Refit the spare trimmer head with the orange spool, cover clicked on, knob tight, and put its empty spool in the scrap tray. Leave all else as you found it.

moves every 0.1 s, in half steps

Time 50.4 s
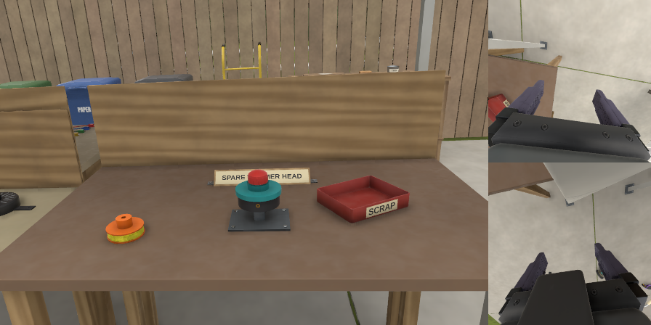C519 R696566467500600500508500600094e787511467 L656546383500600500492500400094e738511349

hold
B501501498
B502505494
B504510488
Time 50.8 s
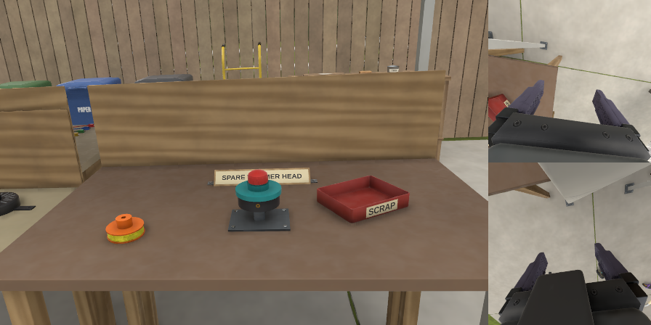C519 R697566467500600500509500600094e787511466 L656546383500600500490500400094e737511349

B507515481
B510519475
B512524469
B514528464
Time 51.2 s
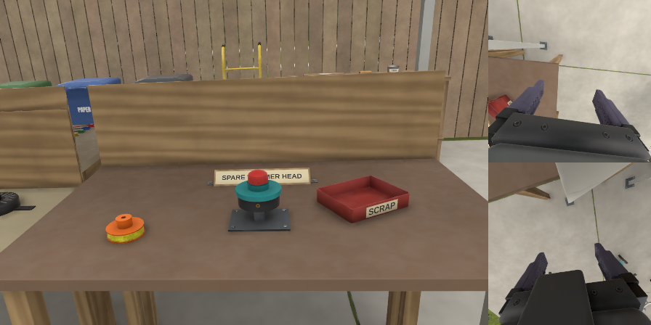C519 R697566464500600500518500598094e787511457 L649546384500600500482500402094e729511343

B516532458
B518536453
B521540448
B523544443
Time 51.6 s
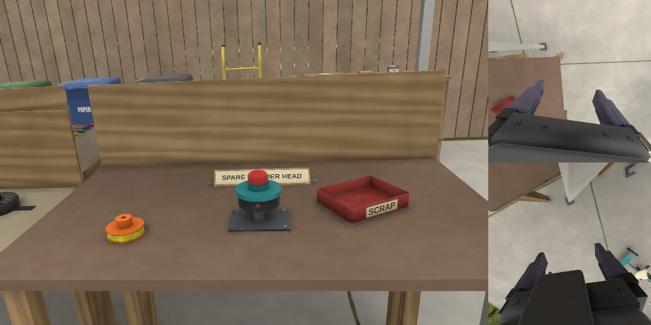C519 R697566459500600500532500595094e785511439 L637546387500600500468500405094e711511335

B525547438
B526550434
B528552430
B530555427
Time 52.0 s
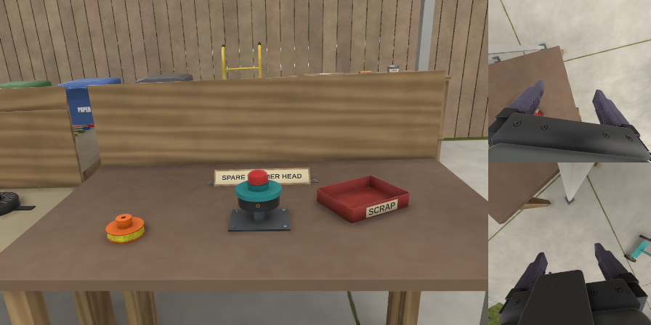C519 R695566452500600500551500586094e778511415 L622546394500600500449500414094e685511328

B531557425
B532559422
B533560420
B534561418
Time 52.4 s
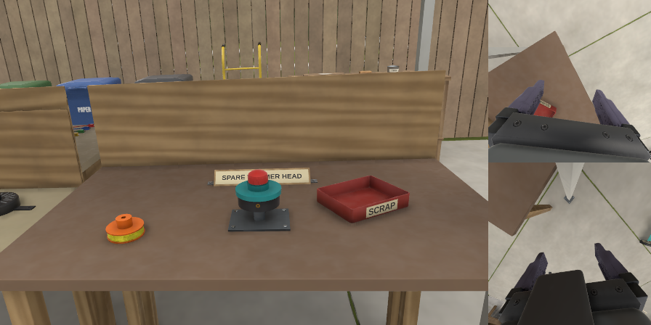C519 R692566444500600500570500571094e763511389 L607546405500600500430500429094e652511327

B535562417
B535563416
B535564416
B535563416
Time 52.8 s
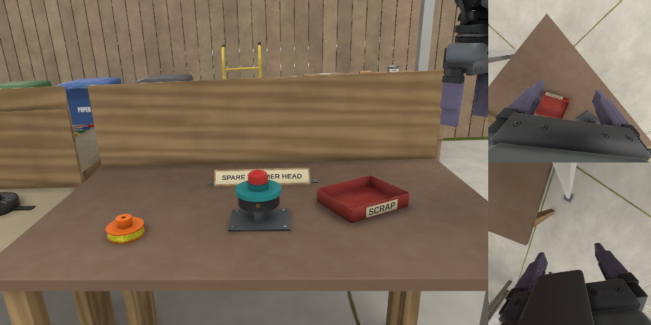C519 R687566438500600500584500554094e741511366 L595546419500600500416500446094e618511334

B535562417
B534562417
B533561419
B532559421
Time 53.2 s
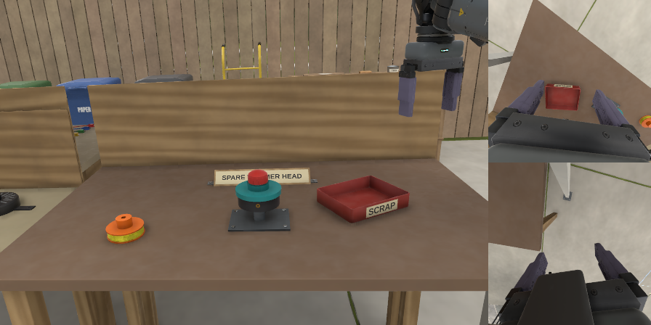C519 R679566433500600500596500528094e714511349 L586546440500600500404500472094e587511350

B531557424
B530555426
B529553430
B527551433
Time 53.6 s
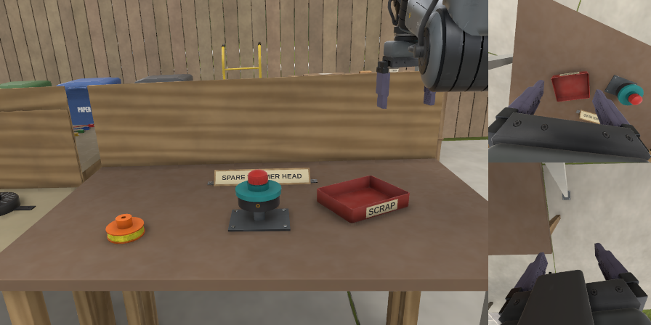C519 R672566430500600500600500506094e688511341 L583546458500600500400500494094e564511370

B525547438
B523544442
B521541447
B519537451
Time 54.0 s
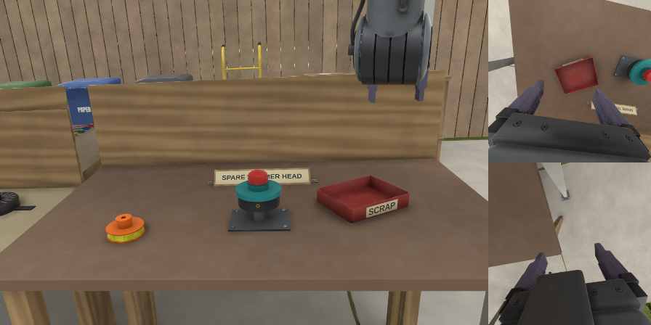C519 R666566429500600500599500489094e665511338 L583546472500600500401500512094e549511389

B517533456
B515529462
B512525468
B510521474
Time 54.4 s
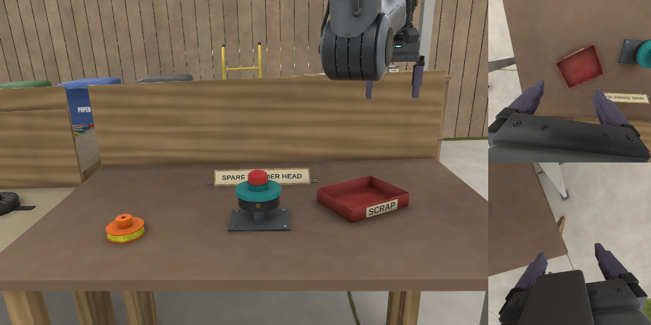C519 R663566429500600500597500478094e651511339 L585546481500600500403500523094e541511404

B508516480
B505511486
B503506492
hold
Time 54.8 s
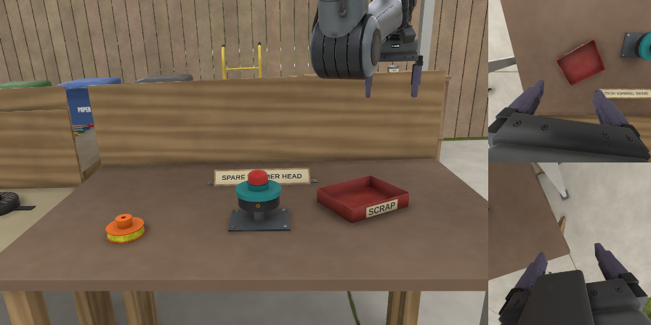C519 R661566429500600500597500474094e645511340 L586546484500600500404500526094e538511410

hold
hold
hold
hold
R500502500 L500502500
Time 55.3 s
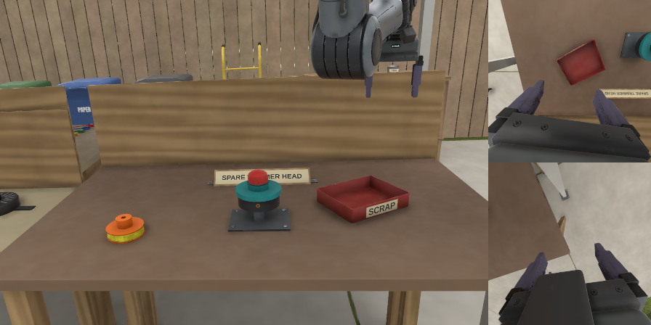C519 R661566429500600500597500474094e645511340 L586546484500600500404500526094e538511409

R500512500e500512500 L500512500e500512500
R500528500e500530500 L500528500e500530500
R500542500e500542500 L499544498e500542500
R500552500e498542501 L500552500e499544498
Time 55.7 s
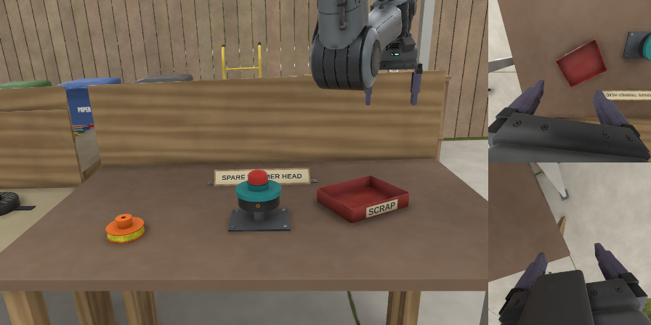C519 R661571429500600500597500474094e645516340 L586551484500600500404500526094e538517409

R500550500e498542501 L500548500e499542498
R500542500e500542500 L500542500e500542500
R500540500e500542500 L500542500e500542500
R500542500e500542500 L500542500e500542500
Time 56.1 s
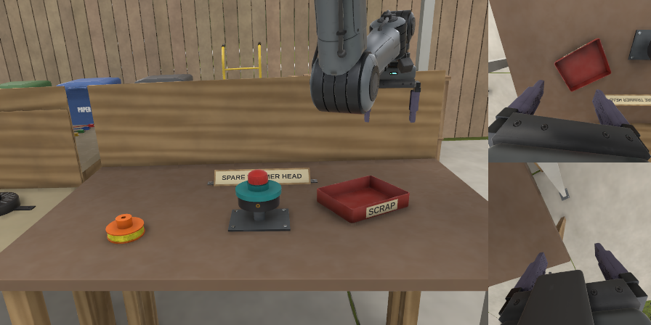C519 R661582429500600500597500474094e644525340 L586562484500600500404500526094e538526409

R500540500e500542500 L500538500e500542500
R500530500e504542499 L500528500e501540504
Re504526499 L501512502e501524504
hold
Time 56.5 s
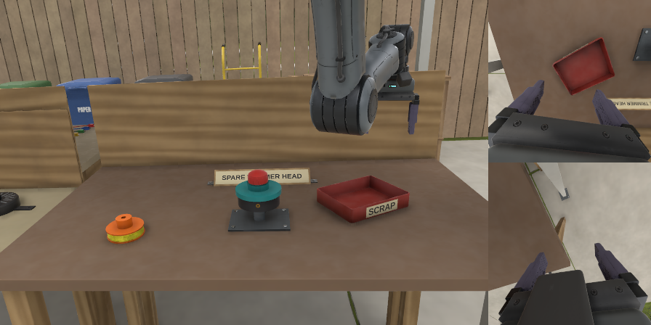C519 R661589429500600500597500474094e645534340 L586568484500600500404500526094e538534410

hold
hold
hold
L486516496500506500500
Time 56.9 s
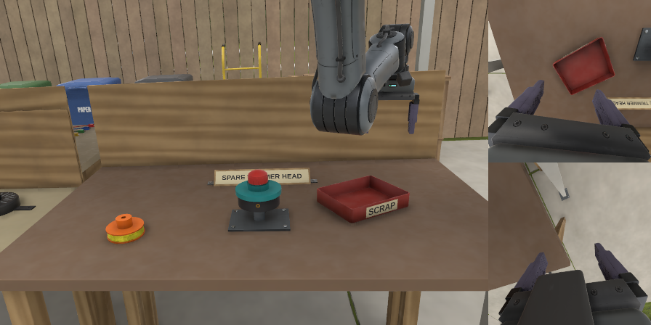C519 R661589429500600500597500474094e645533340 L586568484500600500404500526094e538534410

L470534494500512500500
L452552490500514500500
L438562486500514500500
L422558483500514500500
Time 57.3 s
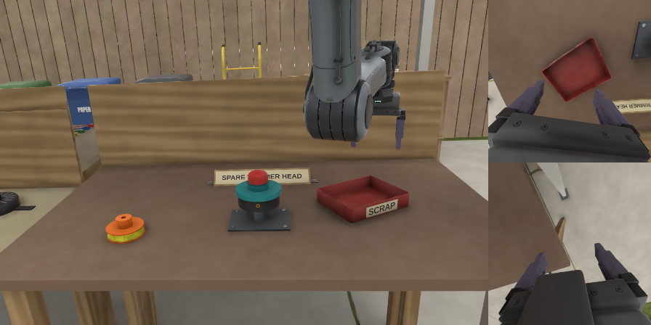C519 R661589429500600500597500474094e645533340 L576579482500600500407500535094e534535403

L411548483500514500500
L404530481500514500500
L400514480500514500500
L397502479500514500500
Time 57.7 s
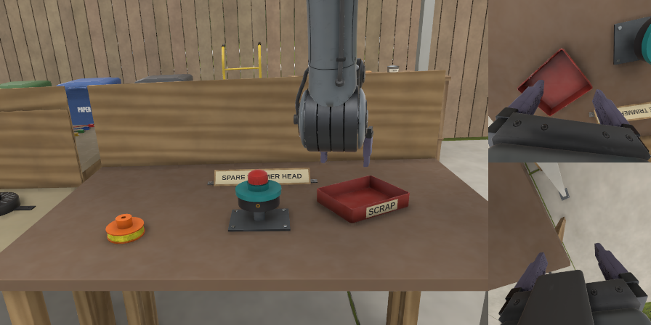C519 R661589429500600500597500474094e645533340 L555586478500600500411500546094e529536392

L395492480501514502500
L397486479501514502500
L398482481500514500500
L400478480500514500500e530496489
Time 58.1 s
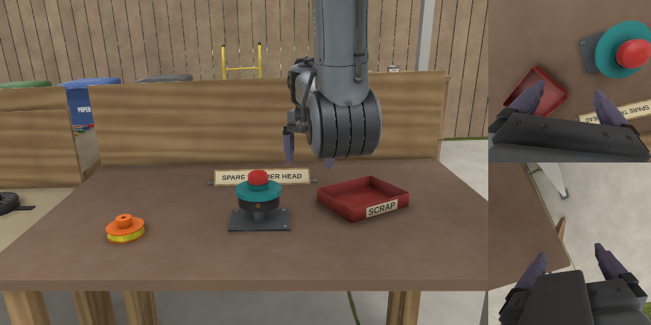C519 R661589429500600500597500474094e645533340 L532583474501600500417500555094e532535384

L402474480501512502500
L409472482501508502500
L416474485
L435480489
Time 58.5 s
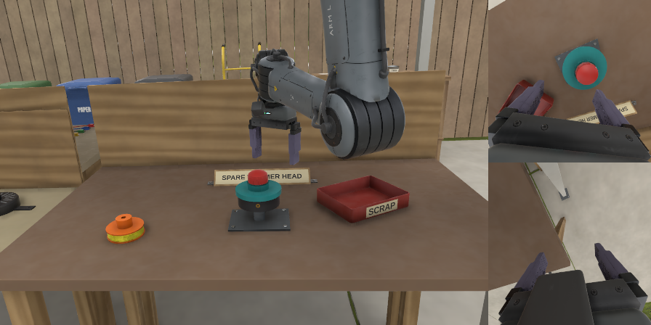C519 R661589429500600500597500474094e645533340 L512577470500600500420500560094e538535385

L452486491
L466490493
L477492495
L489496500
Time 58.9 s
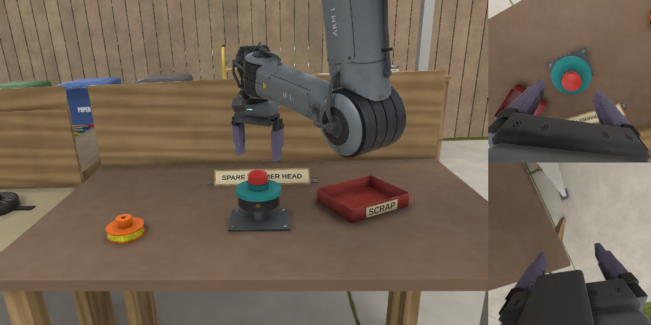C519 R661589429500600500597500474094e645533340 L504575469500600500420500560094e539535387

hold
hold
hold
L500522500500516500474
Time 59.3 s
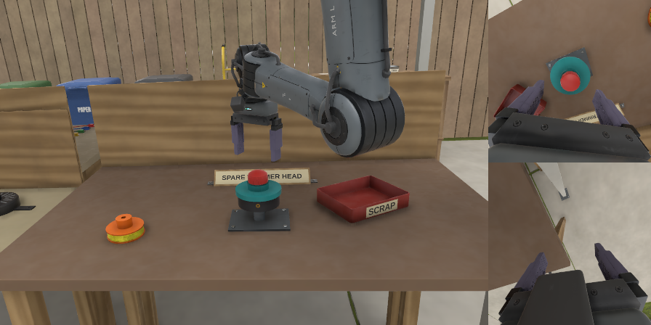C519 R661589429500600500597500474094e645533340 L503575469500600500421500561094e538535387

L499542503500532500500
L499554503500536500500
L499554504500536500500
L499542503500538500500
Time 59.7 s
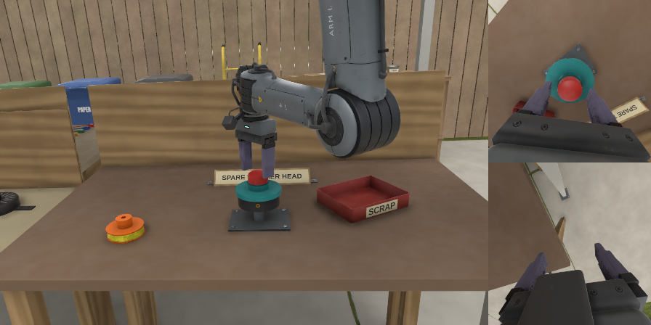C519 R661589429500600500597500474094e645533340 L503586470500600500441500581068e537535387

L501528502500538500500
L501518502500538500500
L501512502500540500500
L499506503500560500500
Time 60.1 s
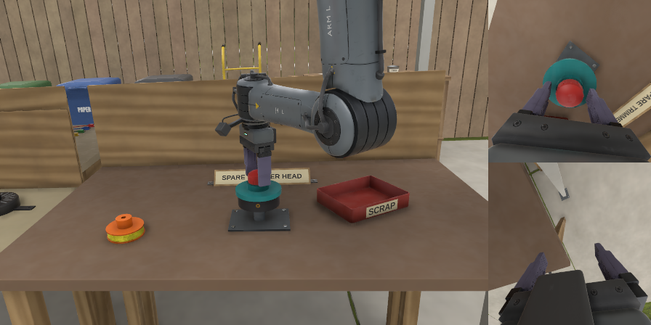C519 R661589429500600500597500474094e645533340 L503590470500600500470500595068e536535388

L500502500500582500500
L500500500500592500500
L500500500500594500500
L500500500500594500500
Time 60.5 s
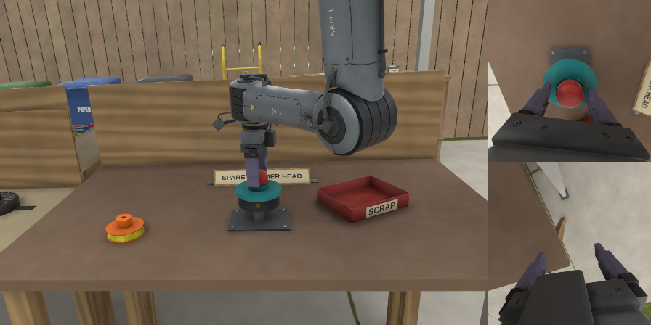C519 R661589429500600500597500474094e645533340 L503590470499600500538500592068e537535391

L500498500500594500500
L502500499499594498500
L502500499499594498500
L500500500500594500500
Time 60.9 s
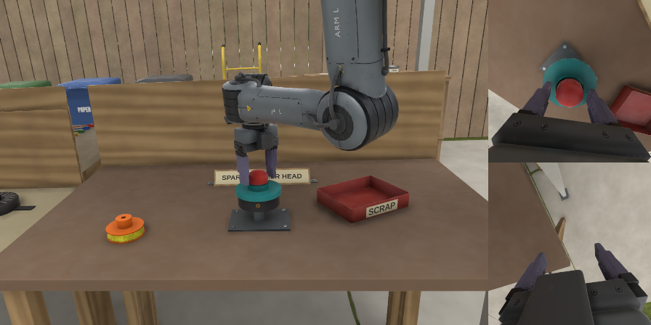C519 R661589429500600500597500474094e645533340 L503590470500600500590500544068e540535396

L498500501500588500500
L498500501500554500500
L500500500500518500500
L500500500500502500500
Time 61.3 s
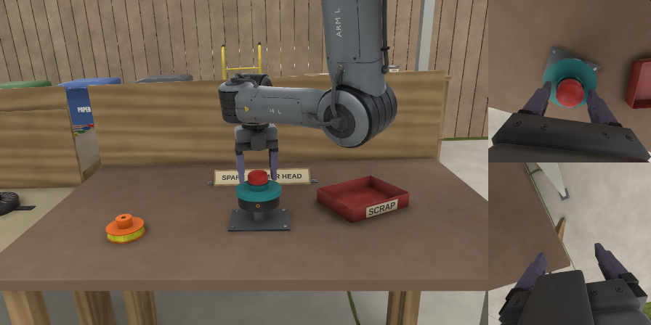C519 R661589429500600500597500474094e645533340 L503590470500600500599500512068e540535400

hold
L500500500500500500460
L500500500500500500460
L500500500500500500460
hold
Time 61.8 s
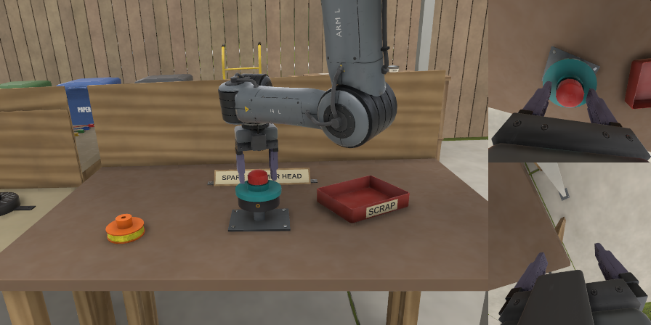C519 R661589429500600500597500474094e645533340 L503590470500600500599500512060e540535400

hold
L500500500500498500460
L500500500500498500490
L500500500500500500490
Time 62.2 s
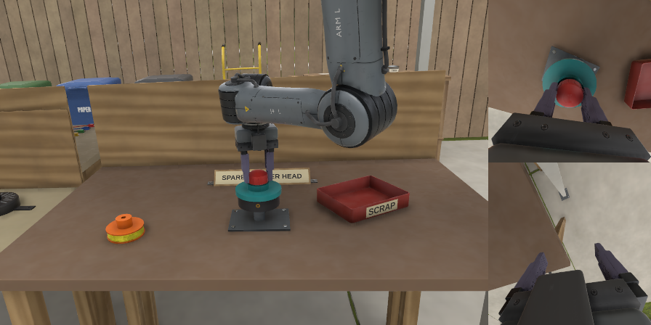C519 R661589429500600500597500474094e645533340 L503590470500600500599500512046e540535400

L500500500500494500490
L499500498500454500500
L499500498500412500500
L499500498500392500500
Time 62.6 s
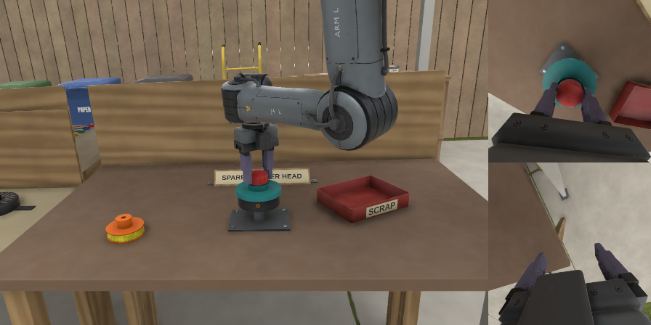C519 R661589429500600500597500474094e645533340 L503590470500600500585500553046e540535397

L499500498500388500500
L499500498500388500500
L499500498500390500500
L499500498500390500500
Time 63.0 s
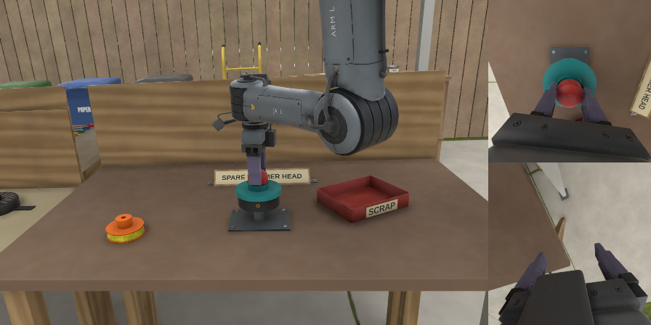C519 R662589429500600500597500474094e645533340 L503590470500600500516500599046e537535391

L499500498500390500500
L499500498500390500500
L499500498500390500500
L499500498500390500500
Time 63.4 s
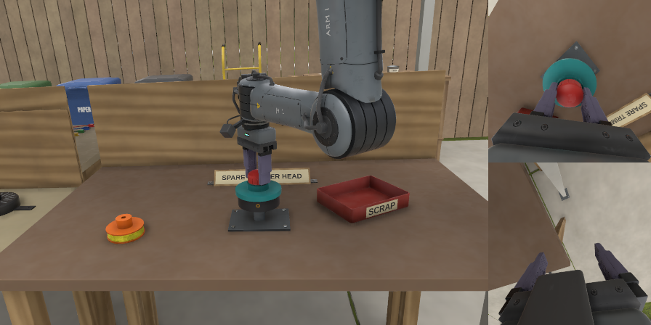C519 R662589429500600500597500474094e645533340 L503590470500600500438500578046e535535386

L499500498500390500500
L497500499500390500500
L497500499500390500500
L497500499500390500500
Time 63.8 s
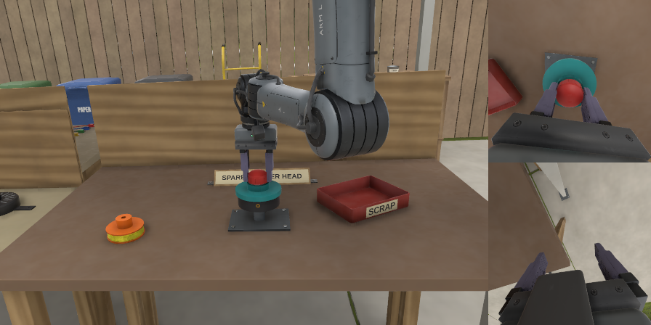C519 R662589429500600500597500474094e645533340 L503590470500600500401500517046e532535384

L497500499500390500500
L497500499500388500500
L497500499500390500500
L497500499500390500500
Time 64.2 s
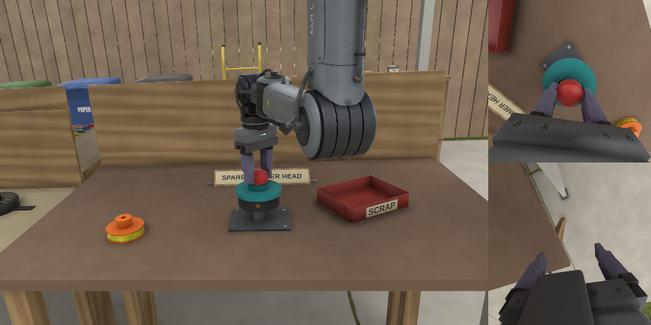C519 R662589429500600500597500474094e645533340 L503590470500600500429500430046e528535383

L497500499500390500500
L497500499500390500500
L497500499500390500500
L497500499500390500500
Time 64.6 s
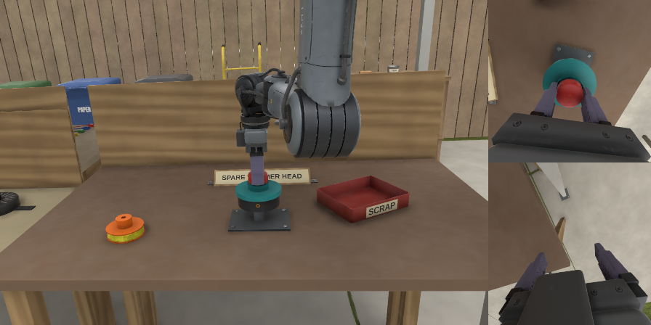C519 R662589429500600500597500474094e645533340 L503590470500600500505500400046e523535385

L497500497500390500500
L497500497500390500500
L497500497501390502500
L497500497501390502500
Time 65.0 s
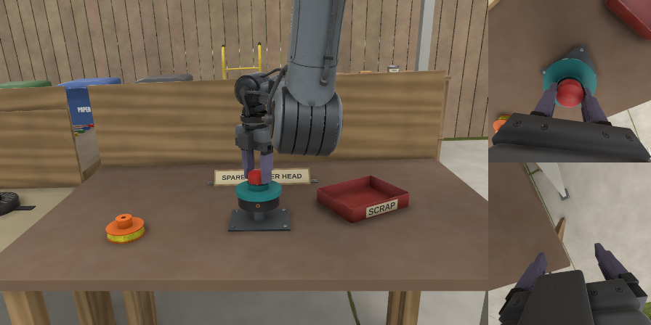C519 R662589429500600500597500474094e645533340 L503590470500600500577500436046e518535388

L497500497501390502500
L497500497501390502500e482498509
L497500497501390502500e492500501
L497500497501390502500e497500497
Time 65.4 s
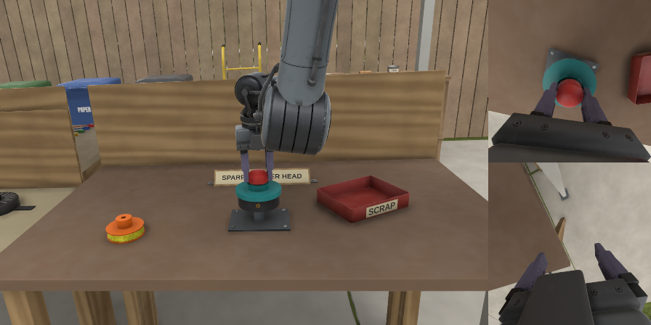C519 R662589429500600500597500474094e645533340 L503590470501600500599499514046e515535390

L497500497501398502500e492498501
L497500497498436501500
L497500497498478501500
hold
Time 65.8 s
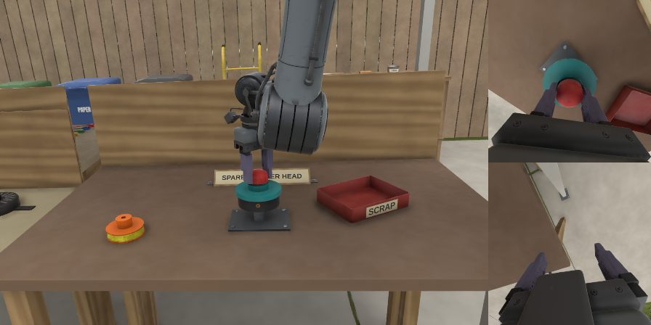C519 R662589429500600500597500474094e645533340 L503590470500600500586499552046e514535391

hold
L499500498500500500500
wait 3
L499500498500502500511
hold
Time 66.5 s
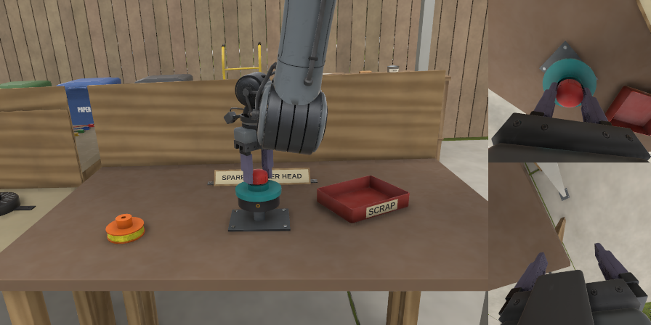C519 R661589429500600500597500474094e645533340 L503590470500600500585499553046e514535391

hold
hold
hold
hold
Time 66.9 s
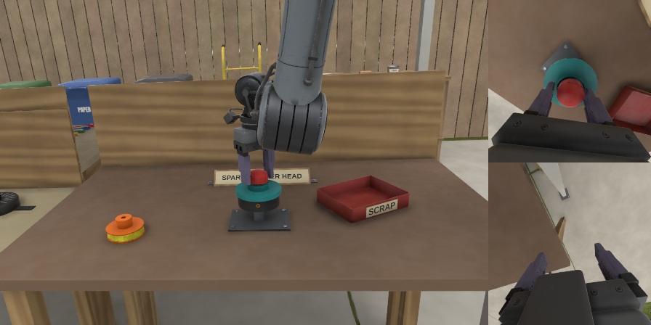C519 R661589429500600500597500474094e645533340 L503590470500600500585500552057e514535391

L501500502500520500500
L500500500498562501500
L499500498498596501500
L499500498500608500500
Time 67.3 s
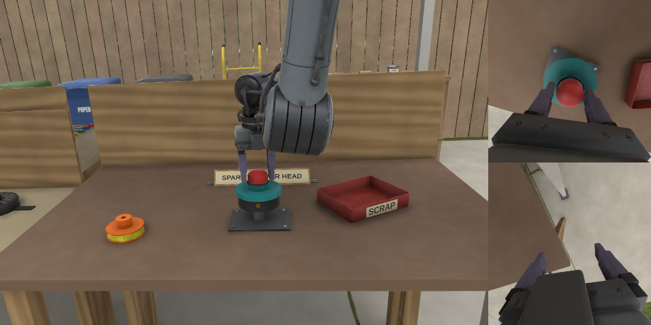C519 R661589429500600500597500474094e645533340 L503590470500600499600500503057e516535389

L500500500502610499500
L500500500500610500500
L500500500500610500500
L498498501500610500500
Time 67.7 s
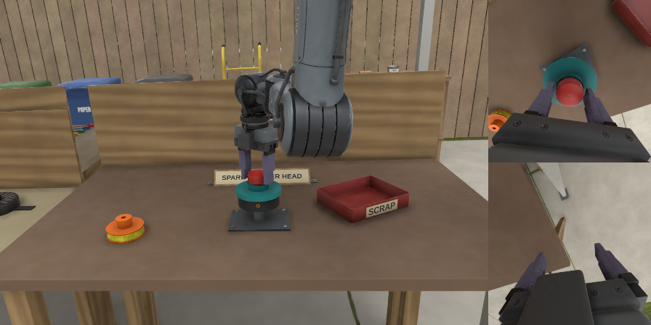C519 R661589429500600500597500474094e645533340 L503590470500600500569500428057e521535385

L500500500500610500500
L500500500500610500500
L502500499499610498500
L500500500499610498500
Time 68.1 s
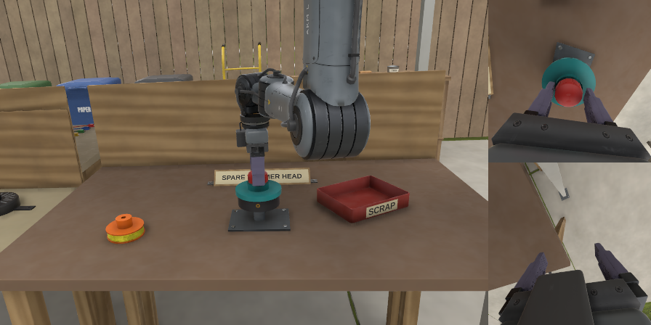C519 R661589429500600500597500474094e645533340 L503590470500600499492499400057e526535383

L501500502502608499500
L501500502502608499500
L500500500500610500500
L500500500500610500500
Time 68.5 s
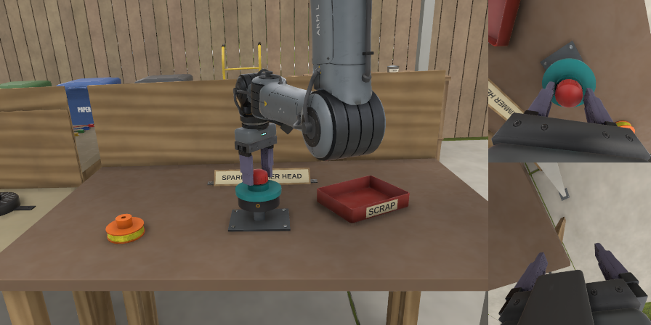C519 R661589429500600500597500474094e645533340 L503590470500600500421500439057e530535383

L500500500500610500500
L500500500500610500500
L500500500500610500500
L500500500500610500500
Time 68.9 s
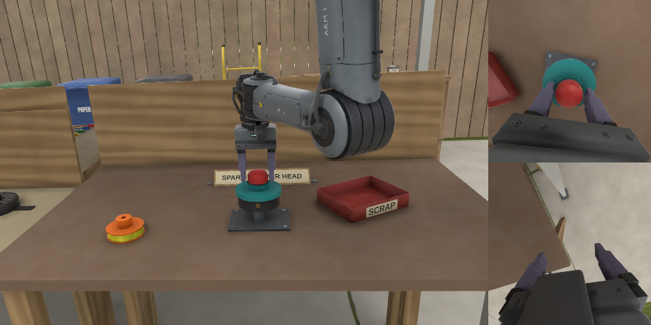C519 R661589429500600500597500474094e645533340 L503590470500600500402500518057e534535385

L500500500500610500500
L500500500500610500500
L501500502500608500500
L500500500500608500500
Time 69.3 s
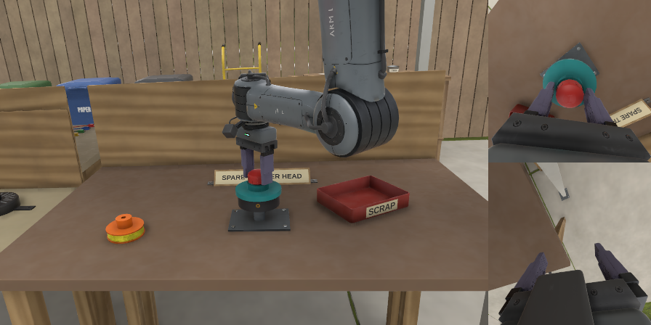C519 R661589429500600500597500474094e645533340 L503590470500600500448500585057e537535389

L500500500500610500500
L502500499500610500500
L502500499500610500500
L500500500500610500500
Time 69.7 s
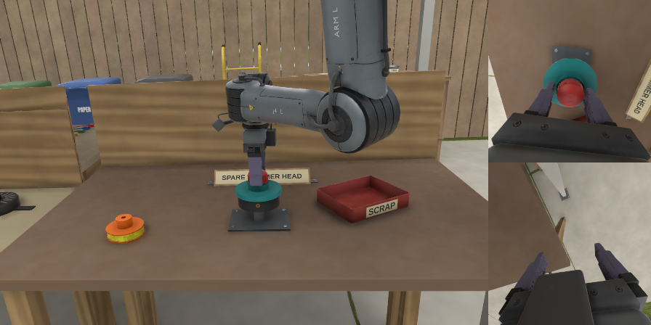C519 R661589429500600500597500474094e645533340 L503590470500600500518500598057e539535394

L500500500500610500500
L500500500500610500500
L500500500500608500500e504498511
L500500500500608500500e501500502
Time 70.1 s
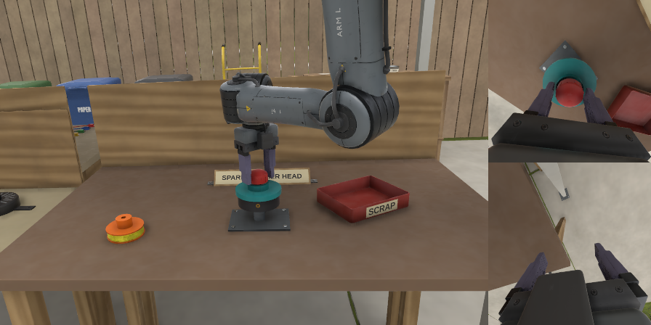C519 R661589429500600500597500474094e645533340 L503590470500600500590500543057e541535398

L499500498500592500500e501500502
L500500500500550500500
hold
L500500500500502500500
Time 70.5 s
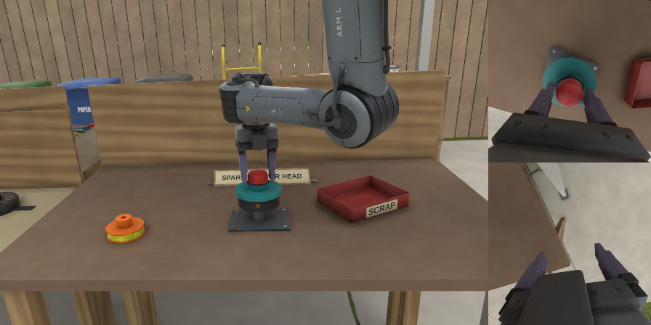C519 R661589429500600500597500474094e645533340 L503590470500600500599500512057e541535399

hold
hold
L500500500500498500460
L500500500500500500460
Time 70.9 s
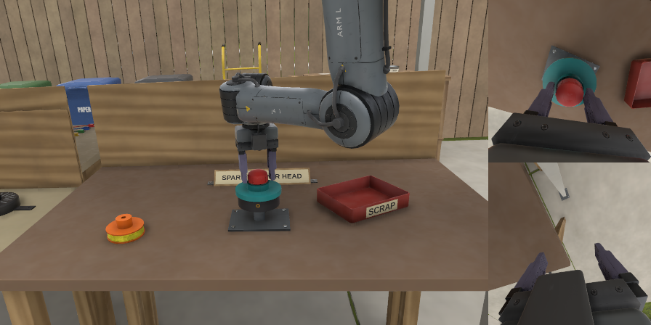C519 R661589429500600500597500474094e645533340 L503590470500600500599500512057e541535399

L500500500500500500460
hold
L500500500500500500460
L500500500500500500490
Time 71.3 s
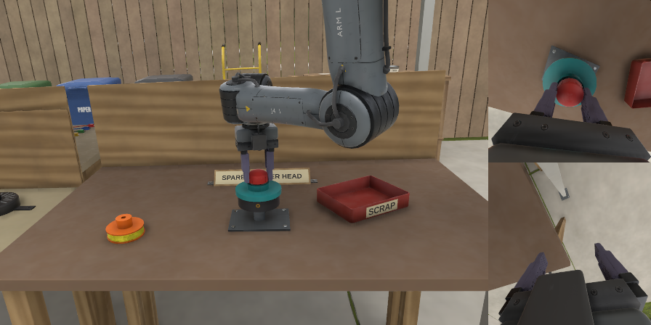C519 R661589429500600500597500474094e645533340 L503590470500600500599500512046e541535399

L500500500500482500490
L500500500500440500490
L500500500500404500500
L498500501500392500500
